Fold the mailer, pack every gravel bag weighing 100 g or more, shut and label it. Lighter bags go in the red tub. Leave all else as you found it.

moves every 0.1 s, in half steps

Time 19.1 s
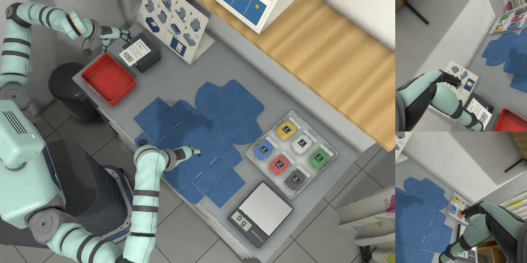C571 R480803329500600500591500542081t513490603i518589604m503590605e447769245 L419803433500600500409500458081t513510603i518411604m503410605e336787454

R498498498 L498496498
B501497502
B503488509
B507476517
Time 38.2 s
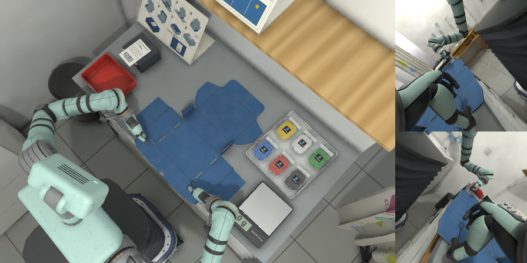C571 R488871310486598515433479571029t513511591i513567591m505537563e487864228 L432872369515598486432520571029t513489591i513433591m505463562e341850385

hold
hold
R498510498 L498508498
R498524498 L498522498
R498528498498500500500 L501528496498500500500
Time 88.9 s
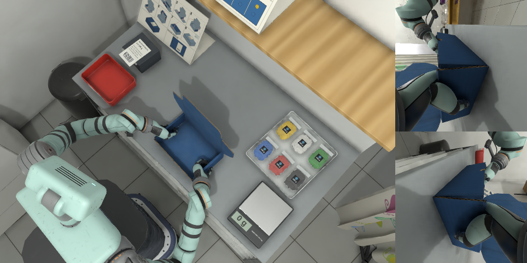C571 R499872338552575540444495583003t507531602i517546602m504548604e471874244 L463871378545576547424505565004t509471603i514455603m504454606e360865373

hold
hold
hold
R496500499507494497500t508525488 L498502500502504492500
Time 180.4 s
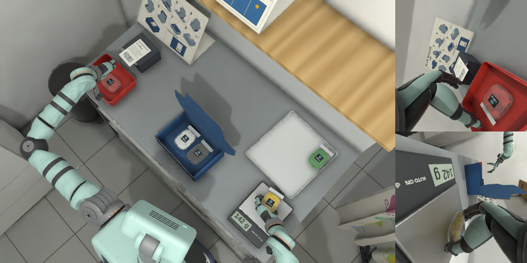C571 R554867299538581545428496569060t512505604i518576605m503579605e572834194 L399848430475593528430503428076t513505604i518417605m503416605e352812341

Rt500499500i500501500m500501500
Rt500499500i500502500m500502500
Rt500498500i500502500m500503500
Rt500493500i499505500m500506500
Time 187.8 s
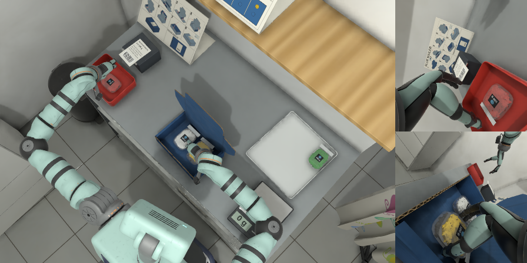C571 R488869351515598515432499574067t513499604i518579605m503579605e548831275 L399848430475593528430503428076t513505604i518417605m503416605e352812341

R500472498
R500428498
R509408486i500502500m500502500
R526418467500500498500t500499500
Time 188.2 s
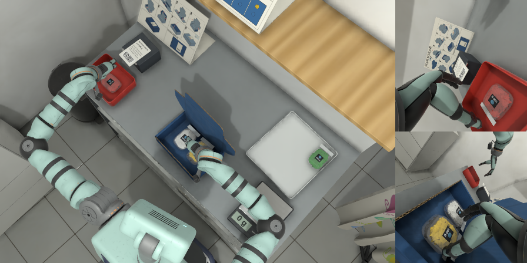C571 R489857351515598515433499574068t513499604i518579605m503580605e550823275 L399848430475593528430503428076t513505604i518417605m503416605e352812341

R544444448m500501500
R562474432502500498500
R570492421503500497500e563508428
R571500417
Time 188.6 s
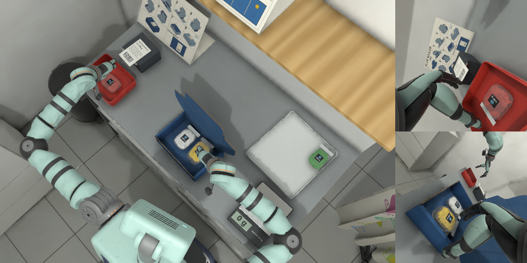C571 R501849337517597517432498574070t513498604i518581605m503581605e562820263 L399848430475593528430503428076t513505604i518417605m503416605e352812341

R573500420498500498500
R578500425499500496500
R585502439501500494500
R595506459504498493500
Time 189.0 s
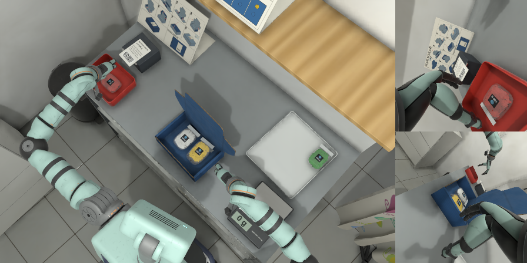C571 R519850322519596519432499574070t513498604i518581605m503581605e573820243 L399848430475593528430503428076t513505604i518417605m503416605e352812341

R599510485506498493500
R600512509508500491500
R599512524510500490500
R598512527510498490500
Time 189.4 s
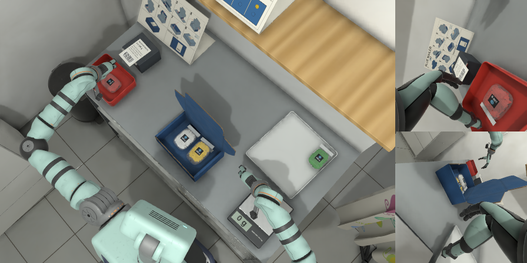C571 R541853323525594525431499573070t513498604i518581605m503581605e576824231 L399848430475593528430503428076t513505604i518417605m503416605e352812341

R598512529512498490500
R600514530512498490500
R600512530510500490500
R598512531510500490500
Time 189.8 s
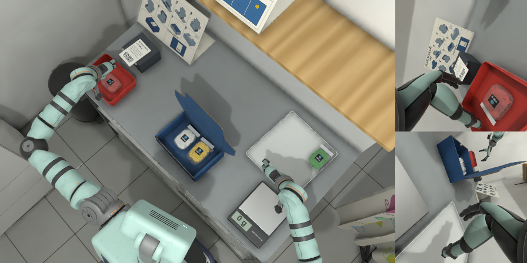C571 R563856330530590532430497571070t513498604i518581605m503581605e576828230 L399848430475593528430503428076t513505604i518417605m503416605e352812341

R598512531513498488500
R598514529513500488500
R596514531512500490500
R596512531512498490500
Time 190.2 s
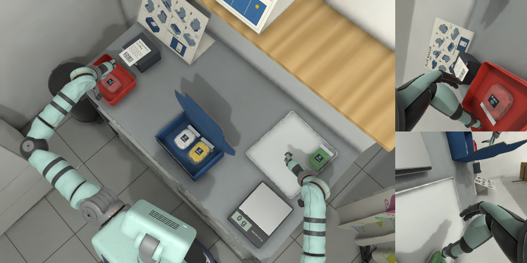C571 R585859338535585540429496570070t513498604i518581605m503581605e574832235 L399848430475593528430503428076t513505604i518417605m503416605e352812341

R598512531513498488500
R600512532511500488500
R575510524508500491500
R531504509
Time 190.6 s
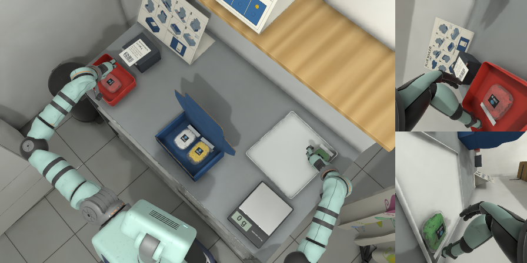C571 R605862345539579547427495568070t513498604i518581605m503581605e569832248 L399848430475593528430502428076t513505604i518417605m503416605e352812341

R504498499
hold
hold
hold
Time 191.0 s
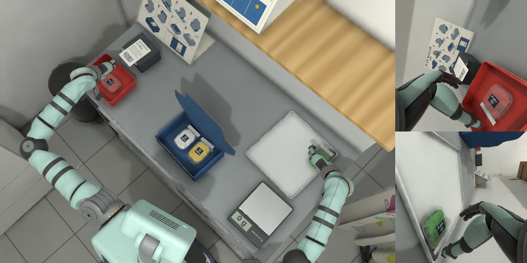C571 R606862345540578547427496569070t513498604i518581605m503581605e569832248 L399848430475593528430503428076t513505604i518417605m503416605e352812340

hold
R497496497
R497496497
hold
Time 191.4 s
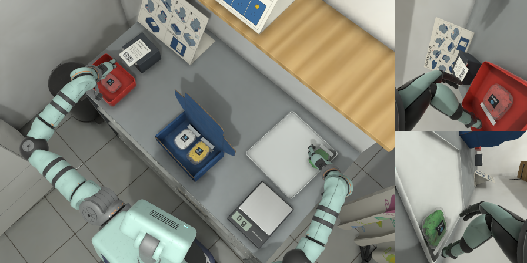C571 R606862345540578547427496569070t513498604i518581605m503581605e569832248 L399848430475593528430503428076t513505604i518417605m503416605e352812341

hold
R498514498502504500500
R498532498502508500500
R501538496500508500500
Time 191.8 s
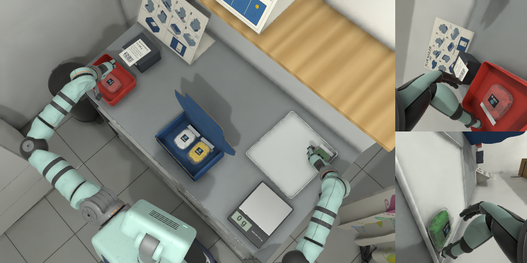C571 R606867345542578546430495571070t513498604i518581605m503581605e569835247 L399848430475593528430503428076t513505604i518417605m503416605e352812341

R498534500500506500500
R483518513
R472502525502502498500
R483498513
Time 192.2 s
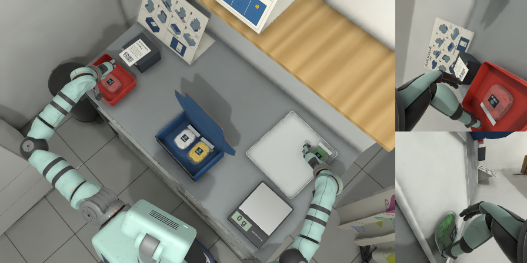C571 R602871349543578546432495573070t513498604i518581605m503581605e567838249 L399848430475593528430503428076t513505604i518417605m503416605e352812341

R499500496500500500500
R504510489
R504520493
R501514496
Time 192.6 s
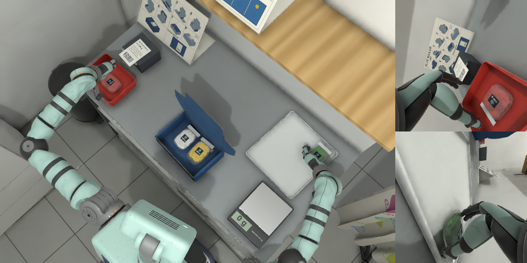C571 R603874348543578545432495573070t513498604i518581605m503581605e566839249 L399848430475593528430503428076t513505604i518417605m503416605e352812341

hold
R498498498
hold
Rt500503500i500497500m500497500
Rt500506500i500495500m500495500
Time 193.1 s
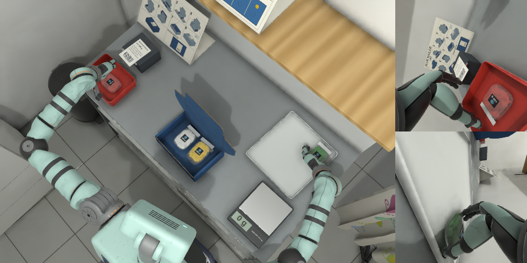C571 R603875348543578545432495573070t512498604i518580605m503580605e566839249 L399848430475593528430503428076t513505604i518417605m503416605e352812341

Ri500495500m500495500
Rt501506500i500495500m500495500
Rt501501500i500499500m500495500
Rm500495500
Rt501508500i500495500m500499500
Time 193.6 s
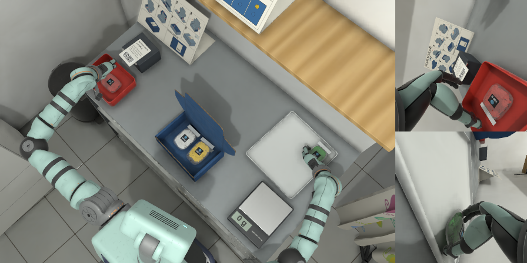C571 R603875348543578545432495573062t512501604i518577605m503574605e566839249 L399848430475593528430503428076t513505604i518417605m503416605e352812341

Rt501517500i500490500m500497500
Rt501524499i499486500m500495500
Rt501522499m500494499
Rt502522498i499485500m501492499
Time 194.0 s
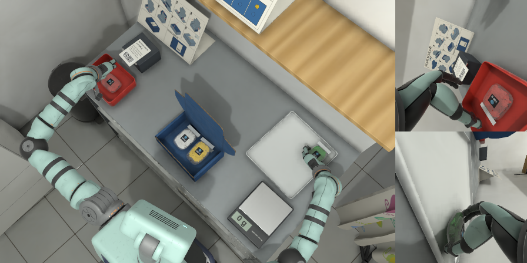C571 R603875348543578545432495573058t512504604i518576605m503575605e566839249 L399848430475593528430503428076t513505604i518417605m503416605e352812341

Ri500485500
hold
R499490496
R497450495
R492410490
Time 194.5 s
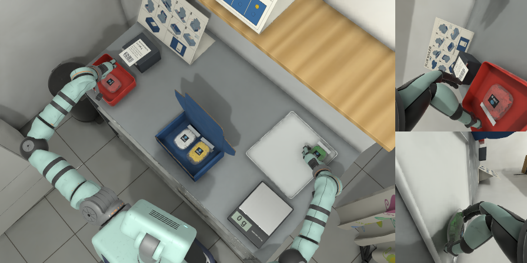C571 R603873348543578545432495573058t513504604i519575605m504574605e567838248 L399848430475593528430502428076t513505604i518417605m503416605e352812341

R470416467
R445444441500498500500
R432472426e528498408
R425490420502496502500e522498407
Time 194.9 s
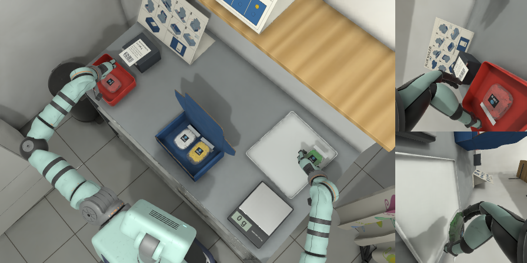C571 R593858337544577546432496573058t513504604i519575605m504574605e574834232 L399848430475593528430503428076t513505604i518417605m503416605e352812340

R421498420
R421498420500496502500
R421498420
R421498420500496502500
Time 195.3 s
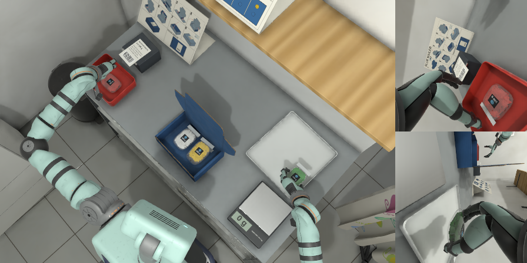C571 R575857320543577547430495572058t513504604i519575605m504574605e576833212 L399848430475593528430503428076t513505604i518417605m503416605e352813341

R423498420
R425500422498496502500
R432510428498496502500
R441522440500496502500
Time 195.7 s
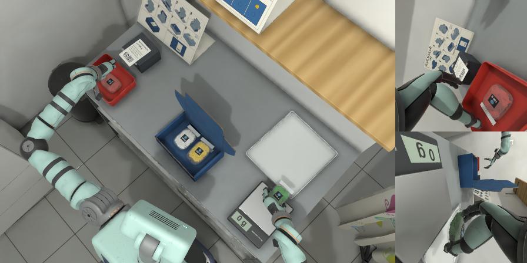C571 R559858304542577547429496570058t513504604i519575605m504574605e574829197 L399848430475593528430503428076t513505604i518417605m503416605e352812341

R465538464
R487546485
R497530495
hold
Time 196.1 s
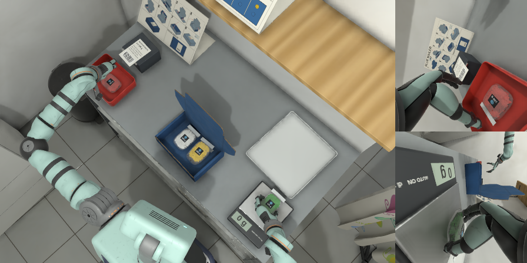C571 R555867299541578548428495569058t513504604i519575605m504574605e572833193 L399848430475593528430502428076t513505604i518417605m503416605e352812341

R498498498
hold
Rt500516500i499489500m500494500
Rt500505500i500496500m500498500
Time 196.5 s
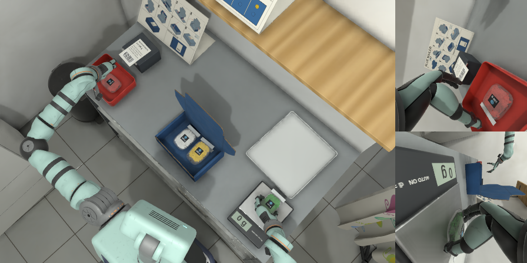C571 R554867299541578548428495569058t513504604i519575605m504575605e572833193 L399848430475593528430503428076t513505604i518417605m503416605e352812341

Rt500499500i500501500m500501500
Rm500502500
Rt500499500i500502500m500502500
Rt500499500i500502500m500503500
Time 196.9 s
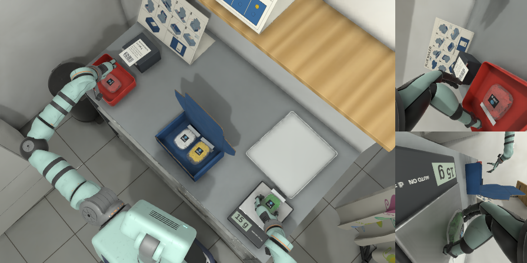C571 R554867299541578548428495569063t513502604i519577605m504576605e572833193 L399848430475593528430503428076t513505604i518417605m503416605e352812341

Rt500494500i500506500m500505500
Rt500490500i499509500m500508500
Rt500493500i499506500
Rt500497500i499501500
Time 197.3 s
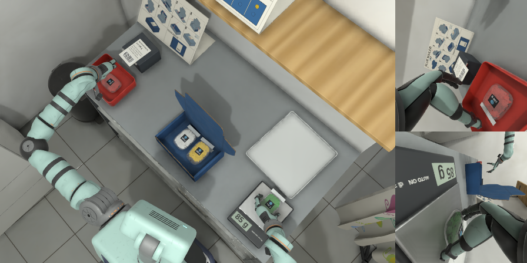C571 R554867299541578548428495569080t513493604i518586605m504583605e572833193 L399848430475593528430503428076t513505604i518417605m503416605e352812341

R500498498498500502500t500501500
R502496500490500508500
R502494500483500515500
R502492500478500518500
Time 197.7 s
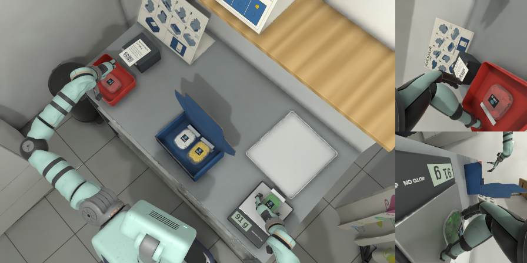C571 R555867299536583542428496570078t513494604i518585605m504585605e574831195 L399848430475593528430503428076t513505604i518417605m503416605e352812341

R502492500475498519500
R502492500477498522500
R502492500477500520500
R502494500477500520500
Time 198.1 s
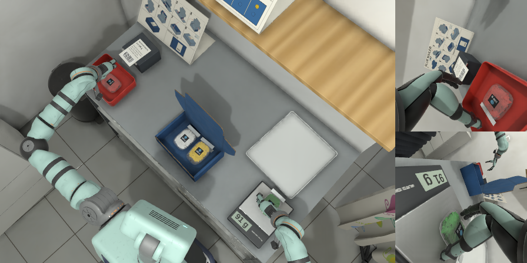C571 R555866300522594526428498570078t513494604i518585605m504585605e576827202 L399848430475593528430503428076t513505604i518417605m503416605e352812341

R502494500478498518500
R502494498487500512500
hold
R498496498500500500500
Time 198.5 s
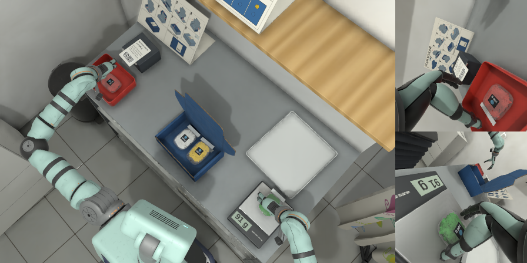C571 R555866300513598516428498570078t513494604i518585605m504585605e577826206 L399848430475593528430502428076t513505604i518417605m503416605e352812341

hold
R500490498 L504496493500502498500t500501500i500499500m501499500
R502452498 L526496473499514496500
R510416500500500498500 L550494449495528493500i500499500
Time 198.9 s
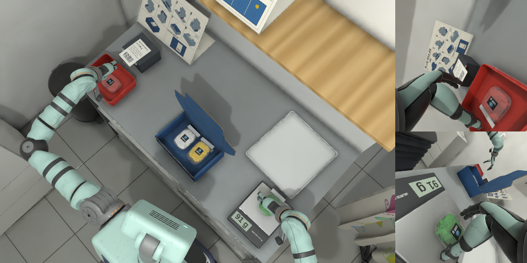C571 R555861300514598516428498569078t513494604i518585605m504585605e577823206 L401848427477593529427503432078t513506604i518416605m504416605e352814340

R540424513503500495500 L558494439494536490500
R574454526508500491500 L559496437494538490500
R593480534510500490500 L562496440494536490500e498508498
R599494536510500490500 L562494440494536490500e500504500
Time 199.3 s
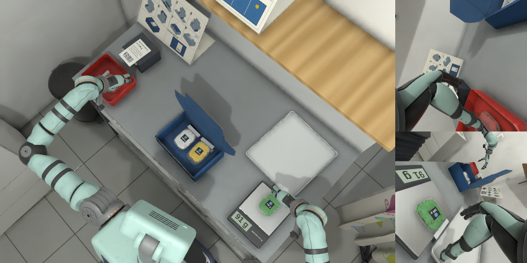C571 R569850305519596521428499569078t513494604i518585605m504585605e578820210 L415848414491595530412506453078t513506604i518416605m504416605e350817338

R600498538511500488500 L562494440494538490500
R600498538511502486500 L560494439494536489500
R599498536511502486500 L558496439494536489500
R593498534511502488500 L560496439494538489500
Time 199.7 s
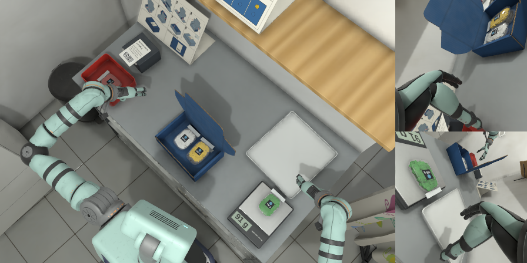C571 R592850314526592528428499569078t513494604i518585605m504585605e578823220 L429847402505596527403511479078t513506604i518416605m504416605e350819338

R557500521508500491500 L562496440494538490500
L562494442494536490500
L560494439494536490500
R499496496500502498500 L560494439494538489500
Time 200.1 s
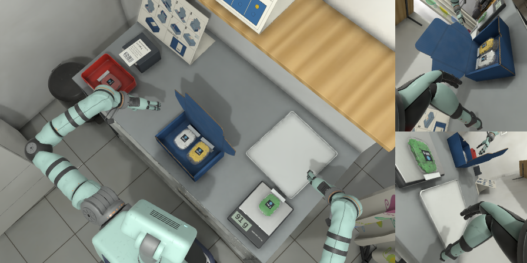C571 R599850317529591531427500569078t513494604i518585605m504585605e577824224 L443847389518596519402517505078t513506604i518416605m504415605e353820342

L560496441494536489500
L562496440494536490500e530486531
Re499500504 L565496438494538490500e533480536
R500498498 L567496435496538491500
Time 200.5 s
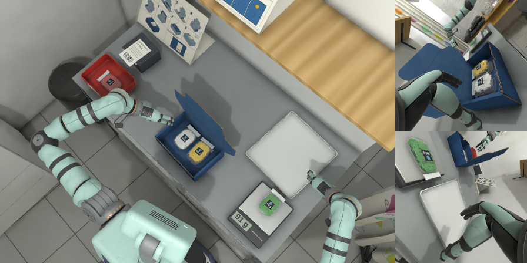C571 R599850317530590531428500569078t513494604i518585605m504585605e577824224 L457847376529595509408525531078t513506604i518416605m504415605e359817348

L572494432498534491500
L577494429498532491500
L577494427501528494500
L579494429503522497500
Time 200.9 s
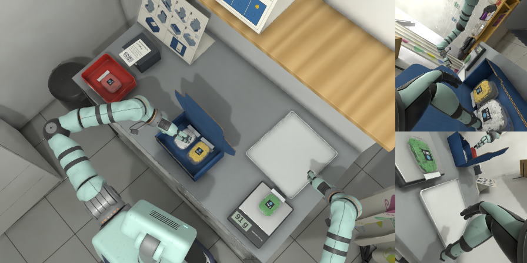C571 R599850317530590531428500569078t513494604i518585605m504585605e577824224 L474847360534594501419528552078t513506604i518416605m504415605e370814358

L581496428505518497500
L581496428509514498500
L583496428512508501500
L584494426514506503500
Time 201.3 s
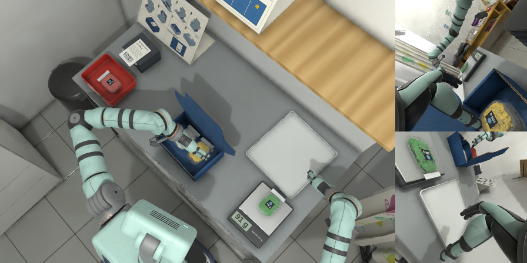C571 R599850317530590531428500569078t513494604i518585605m504585605e577824224 L492847345533594503425525561078t513506604i518416605m504415605e389822368

L584494426514504503500
L584496426514502501500
L583496428514502501500
L583494428514502503500
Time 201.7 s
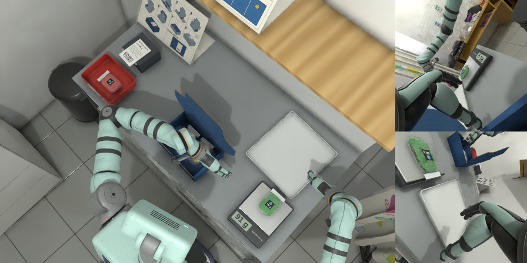C571 R599850317530590531428500569078t513494604i518585605m504585605e577824223 L510847330531594512426516565078t513506604i518416605m504415605e417824373

L583496428514502503500e634502486
L581496428514502503500e631500473
L583500428514502503500
L584504432512502501500
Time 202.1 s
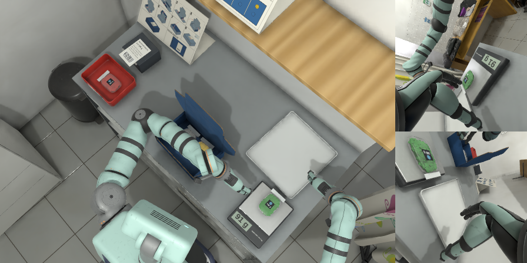C571 R599850317529590531428500569078t513494604i518585605m504585605e577824223 L529847315528594521427506568078t513506604i518416605m504415605e445823367

L585510439508502500500
L588518443506502499500
L589526450
L581528456
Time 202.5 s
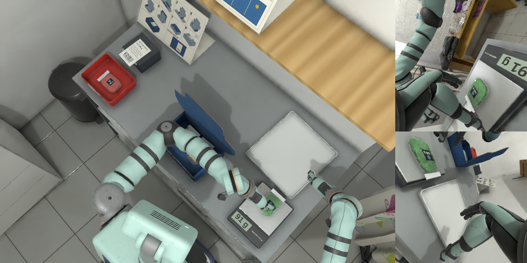C571 R599850317529590531428500569078t513494604i518585605m504585605e577824223 L548852303527593525428502569078t513506604i518416605m504415605e466823355

L549518474
hold
L498496500
hold
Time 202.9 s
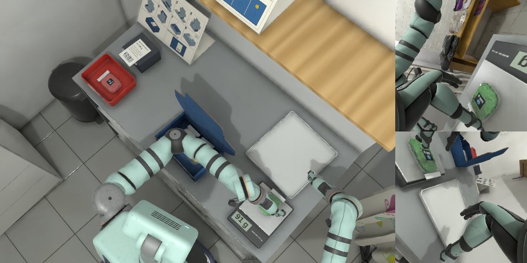C571 R599850317529590531428500569078t513494604i518585605m504585605e577824223 L555854299527593525428503569078t513506604i518416605m504415605e471825350

hold
hold
hold
L496498501
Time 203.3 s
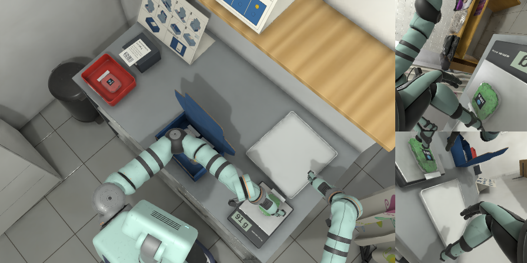C571 R599850317529590531428500569078t513494604i518585605m504585605e577824223 L555854299528593525428503569078t513506604i518416605m504415605e471825350

hold
L496496501
hold
hold
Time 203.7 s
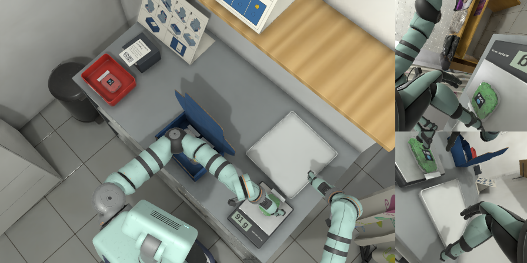C571 R599850317529590531428500569078t513494604i518585605m504585605e577824223 L555854300528593525428503569078t513506604i518416605m504415605e470825350

L492524500500506500500
L487550503500510500500
L489554504
L494546501500502500500
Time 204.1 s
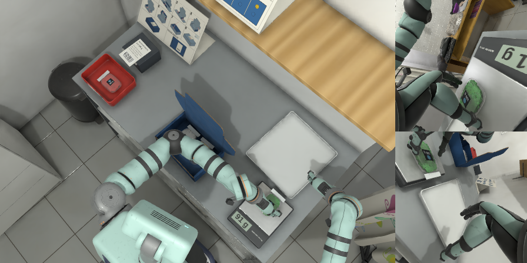C571 R599850317529591531428500569078t513494604i518585605m504585605e577824223 L553864300529593524431503572078t513506604i518416605m504415605e468831351

L496524499
L497504497
hold
hold
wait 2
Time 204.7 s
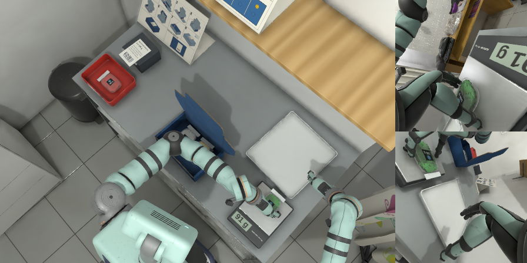C571 R599850317529590531428500569078t513494604i518585605m504585605e577824223 L553867300529593524431503572078t513506604i518416605m504415605e468833351

hold
L496496501
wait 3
Lt500495500i500505500m500506500
hold
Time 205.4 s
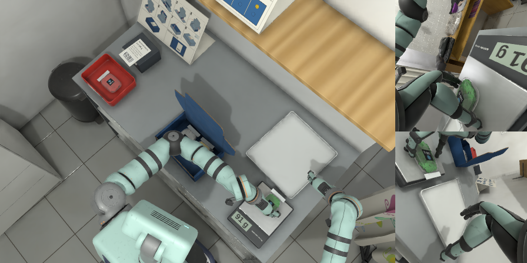C571 R599850317529590531428500569078t513494604i518585605m504585605e577824223 L553866300529593524431503572076t513505605i518417606m504416605e468833351

hold
Lt500496500i500504500m500505500
Lt500496500i500504500m500505500
Lt500496500i500504500m500505500
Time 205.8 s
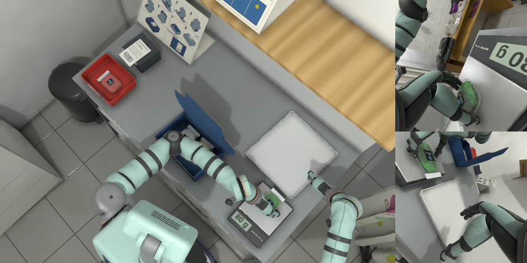C571 R599850317529590531428500569078t513494604i518585605m504585605e577824223 L553866300529593524431503572064t513500605i518422605m504423605e468833351

Lt500501500i500504500m500505500
Lt500494500m500502500
Lt500485501i500507501m500503500
Lt501477499i500510500m500505499
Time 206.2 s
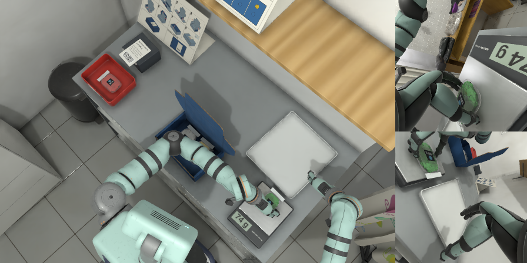C571 R599850317529590531428500569078t513494604i518585605m504585605e577824223 L553866300529593524431503572062t513499605i518424605m504425605e468833351

Li499511500
Li499513500m500507500
Lt501481499m500508500
hold
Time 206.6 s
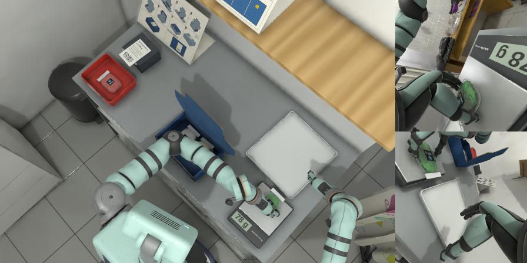C571 R599850317529590531428500569078t513494604i518585605m504585605e577824223 L553866300529593524431503572060t513497605i518424606m504425605e468833351

hold
L498450502
L493406505
L470402518497500497500
